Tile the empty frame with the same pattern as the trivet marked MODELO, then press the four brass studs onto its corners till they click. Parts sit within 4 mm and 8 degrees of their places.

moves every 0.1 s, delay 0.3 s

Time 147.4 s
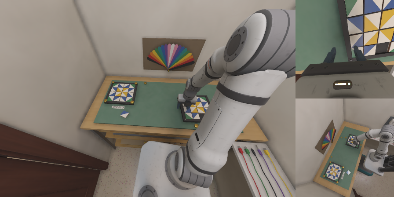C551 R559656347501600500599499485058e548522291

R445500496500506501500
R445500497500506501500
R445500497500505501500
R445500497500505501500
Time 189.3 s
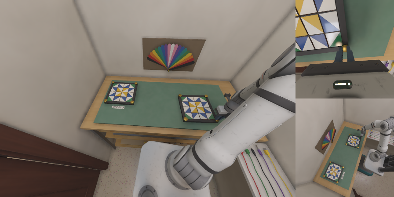C551 R623661326500600500600500491012e578528289

hold
hold
R500501500
R500502500
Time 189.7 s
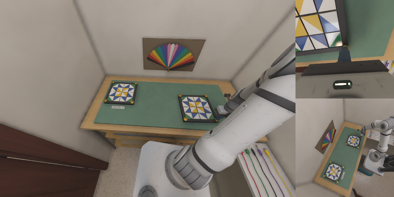C551 R623661327500600500600500491000e579528289

R500503500
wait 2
R500507500
R500511500
R500515500
R500518500
R500518500
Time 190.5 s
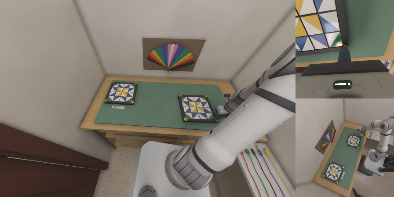C551 R623661327500600500600500491000e579528289

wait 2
R500509500
R500499500
R499488500500501500500
R497476502501502499540
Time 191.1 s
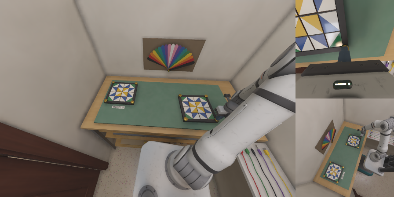C551 R623661327500600500600500491000e580528290

R488470507501505499540
R479469514500508500540
R468469520499512501540
R463469523500514501540
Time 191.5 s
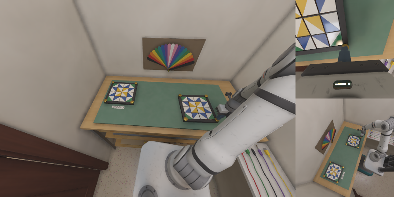C551 R622656327500600500599500489000e576526287

R460470524500515500540
R460470524500515500540
R463473522500514501540
R468477519501513501540
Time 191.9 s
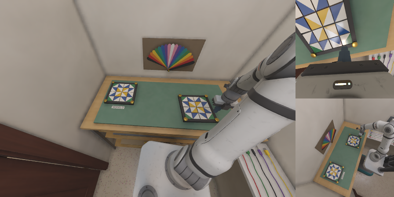C551 R609642336500600500596500472007e562521281

R477487514500509501540
R485495510500506501540
R494500505500503501540
R498500502500501500540
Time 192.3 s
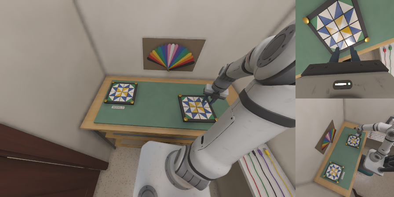C551 R594632344500600500589500454043e555519278

R500500500500500500540
R500500500500500500536
hold
hold
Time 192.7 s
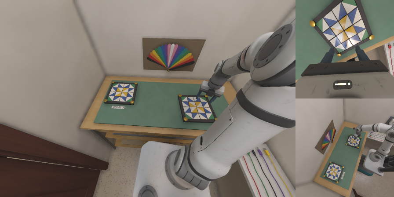C551 R592631346500600500587500450079e554519279

hold
hold
hold
hold
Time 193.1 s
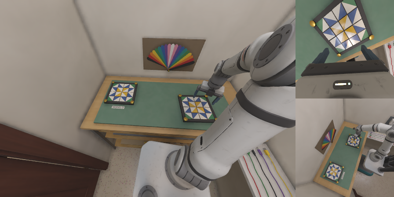C551 R592631346500600500587500450110e555519279

hold
hold
hold
hold
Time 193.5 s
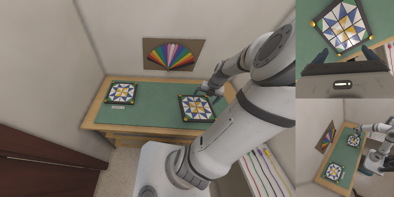C551 R592631346500600500587500450110e554519279

hold
hold
hold
hold
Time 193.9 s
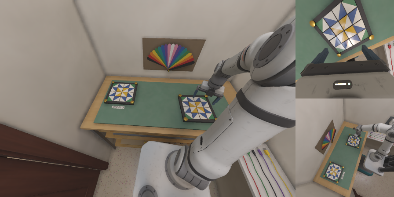C551 R592631346500600500587500450110e554519279

done
